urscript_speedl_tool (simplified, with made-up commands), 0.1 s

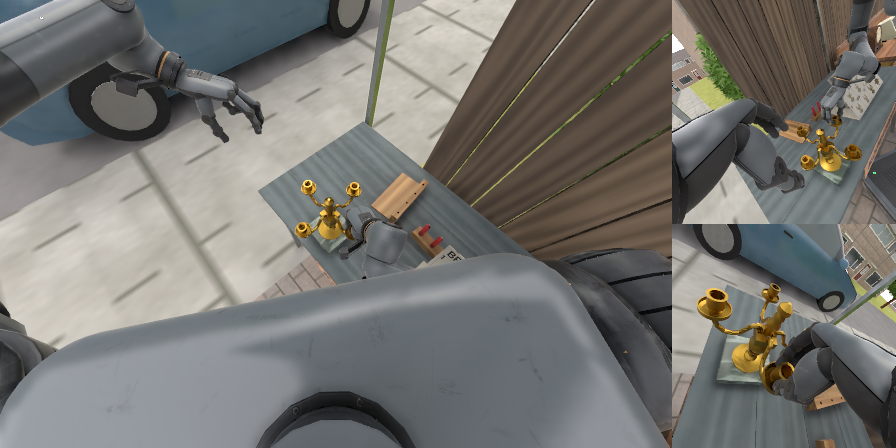R 52 629 257, -5 100 1, -25 -3 97, 18, tips 14 30 123, 25 64 125, 6 65 125, -14 43 57. L -223 388 409, 23 95 -21, -96 20 -19, 67, tips 17 -5 124, 27 -88 125, 6 -88 125, -13 -41 67. Base. Head -11 66. Camera 835, 0 91 41, 100 0 0

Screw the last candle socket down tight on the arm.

right: speedl(in_tool([0.000, 0.000, 0.000, 0.01, 0.01, 0.51]), a=5)
right: rq_move(247)
right: set_thumb([0.000, 0.000, 0.000])
right: set_index([0.000, 0.000, 0.000])
right: set_middle([0.000, 0.000, 0.000])
right: set_ring([0.000, 0.000, 0.000])
left: speedl(in_tool([0.000, 0.000, 0.000, 0.00, 0.00, 0.00]), a=5)
left: rq_move(76)
left: set_thumb([0.000, 0.000, 0.000])
left: set_index([0.000, 0.000, 0.000])
left: set_middle([0.000, 0.000, 0.000])
left: set_ring([0.000, 0.000, 0.000])
set_base([0.000, 0.000, 0.00])
set_head([0.00, 0.00])
